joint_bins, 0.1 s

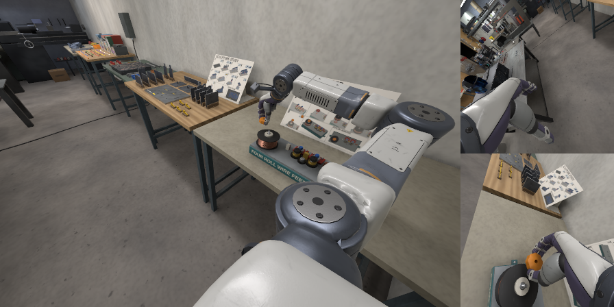R joints 77 112 -71 100 75 -65 36, 359 -690 158, 0 -1 -100, 73 -69 1, 32, tips 15 21 124, 24 68 125, 6 69 125, -10 41 57, -22 41 51. L joints 154 38 -110 51 108 -101 11, 515 367 574, 0 0 -100, -100 0 0, 96, tips 15 12 123, 21 -106 124, 4 -106 125, -13 -107 122, -28 -104 102. Torso joints 633. Base. Head -54 40. Camera 99 -69 505, 45 -63 -64, -81 -58 0

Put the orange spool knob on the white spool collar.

128 134 126 134 129 130 130 48 128 128 128 128 128 128 128 128 128 128 128 128 128 128 128 128 128 128 128 128 128 128 255 128 128 128 128 128 128 128 128 128 128 128 128 128 128 128 128 128 128 128 128 128
